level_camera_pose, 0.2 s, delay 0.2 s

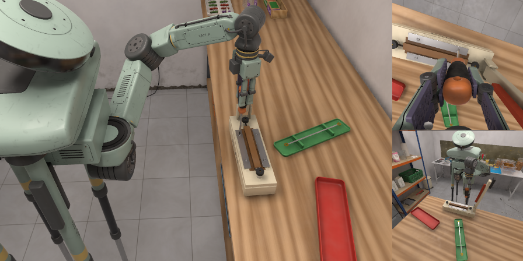R 137 651 860, 0 100 0, -34 0 94, 31. Base. Camera 889, -1 68 73, 100 1 0
R534663465500600500466500594031 B500500500

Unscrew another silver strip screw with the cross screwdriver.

R535664465500600500418500557022
